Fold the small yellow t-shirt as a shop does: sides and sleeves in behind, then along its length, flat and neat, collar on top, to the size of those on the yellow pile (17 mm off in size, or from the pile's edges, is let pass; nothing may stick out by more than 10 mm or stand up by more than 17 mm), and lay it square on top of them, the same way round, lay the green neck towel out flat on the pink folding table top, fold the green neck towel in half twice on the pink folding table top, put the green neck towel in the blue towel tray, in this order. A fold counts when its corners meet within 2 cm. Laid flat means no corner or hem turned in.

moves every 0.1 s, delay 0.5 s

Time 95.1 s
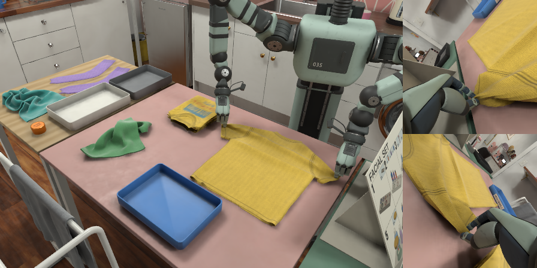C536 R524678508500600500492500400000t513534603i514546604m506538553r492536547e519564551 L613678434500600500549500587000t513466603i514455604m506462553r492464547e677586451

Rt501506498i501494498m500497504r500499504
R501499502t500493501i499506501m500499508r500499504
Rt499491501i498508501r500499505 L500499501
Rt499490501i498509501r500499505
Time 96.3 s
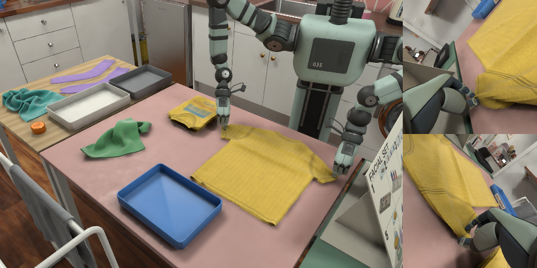C536 R525680509500600500492500400009t512524605i513555605m506537562r492534555e517566551 L612679435500600500549500587000t513466603i514455604m506462553r492464547e676586451

Rt500499500
R501498501t500496500i500504500
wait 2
Ri500501500
hold
Ri500501500
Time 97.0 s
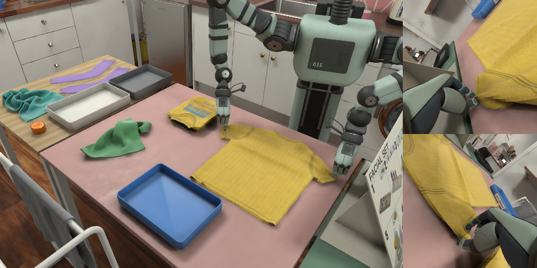C536 R525680509500600500492500400014t512521605i513558605m506537562r492534555e518566551 L612679435500600500549500587000t513466603i514455604m506462553r492464547e676586451

Rt500499500
hold
R501496499
R501492496500501501500
R500486492500502501500
R500481489500503500500
R500477486500503500500
R500475484500503500500
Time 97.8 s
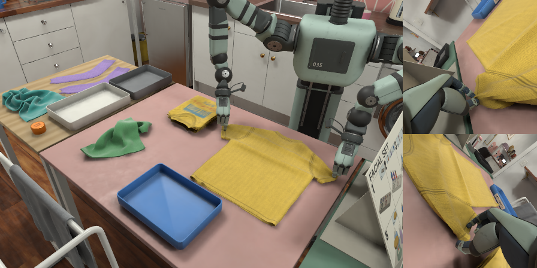C536 R524679509500600500492500400020t512517605i513562605m506537562r492534555e518565551 L612679435500600500549500587000t513466603i514455604m506462553r492464547e676586451

R499472483500504500500 L501499501
R499472483500504500500
R500482489
hold
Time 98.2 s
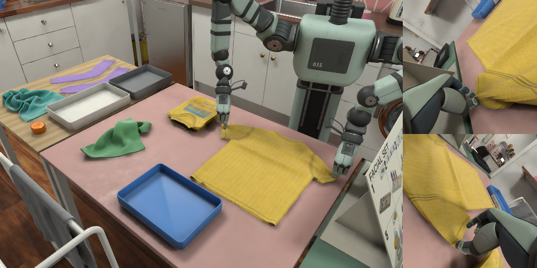C536 R524673504500600500489500401021t512516605i513562605m506537562r492534555e524558548 L612679435500600500549500587000t513466603i514455604m506462553r492464547e676586451

hold
hold
hold
R501499501
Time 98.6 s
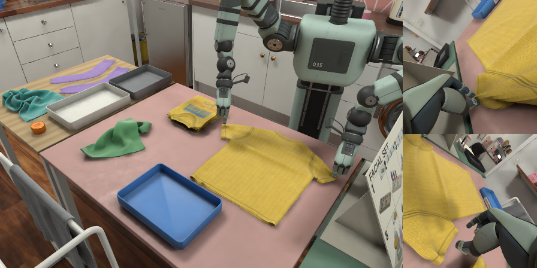C536 R524661497500600500484500401021t512516605i513562605m506537562r492534555e534549546 L612679435500600500549500587000t513466603i514455604m506462553r492464547e675586451

hold
hold
hold
hold
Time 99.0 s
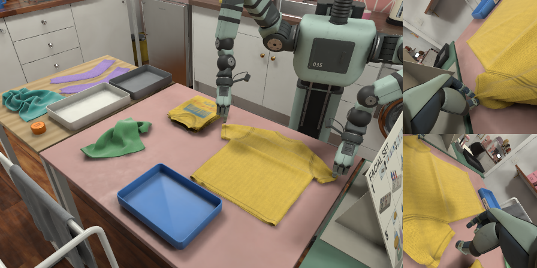C536 R523661497500600500484500401021t512516605i513562605m506537562r492534555e534549546 L612679435500600500549500587000t513466603i514455604m506462553r492464547e675586451

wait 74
R502499501
R507499500500497500500t501498500i500502500
R513499499500494500500i500501500
R517499499500493500500t500495500i500504500
R520499500500491500500t500499500i500501500
R521500499500490500500t500496500i500504500
R522500498500490500500t500499500i500501500
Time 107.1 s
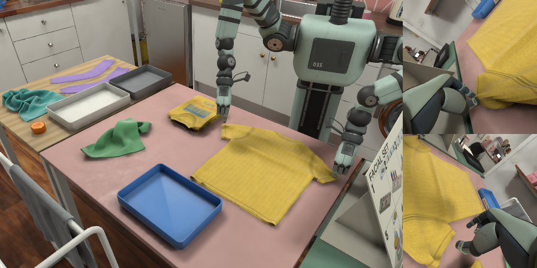C536 R524661497500600500486500401021t512516605i513563605m506537562r492534555e534549546 L612679435500600500549500587000t513467603i514455604m506462553r492464547e676586451

R524500499500489500500t500496500i500504500
R525499499499488500500t500499500i500501500
R526499498500488500500t500496500i500504500
R527500498500488500500t500499500i500501500
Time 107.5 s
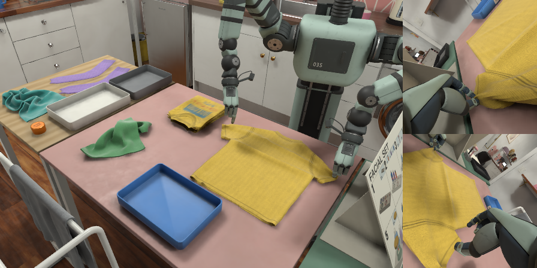C536 R532661496500600500499500400025t513513605i513565605m506537562r492534555e535549545 L612679435500600500549500587000t513467603i514455604m506462553r492464547e676586451

R528501498500488500500t500496500i500504500
R527501498500487500500t500499500i500501500
R527501497500487500500t500495500i500504500
R527501497500487499500t500498500i500501500e514501476
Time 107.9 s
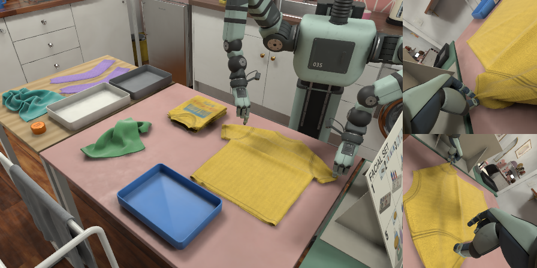C536 R542661495500600500514500401029t512511605i513568605m506537562r492534555e535549543 L612679435500600500549500587000t513467603i514455604m506462553r492464547e676586451

R527501496500487499500t500495500i500505500e531500461
R527502496500487500500t500498500i500502500e548503449
R528503497500488500500t500495500i500505500e559510445
R528503498499488500500t500498500i500502500e557516453
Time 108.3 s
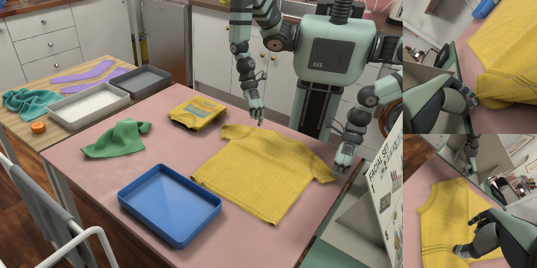C536 R555662493499600500535500406034t512508605i512571605m506537562r492534555e538549537 L612679435500600500549500587000t513467603i514455604m506462553r492464547e675586451

R528505498499487500500t500495500i500505500e539516468
R528509498499486500500t500497500i500502500e522514480
R526515498499487499500t500495500i500505500e508514485
R524519498500489499500t500497500i500502500e497515488
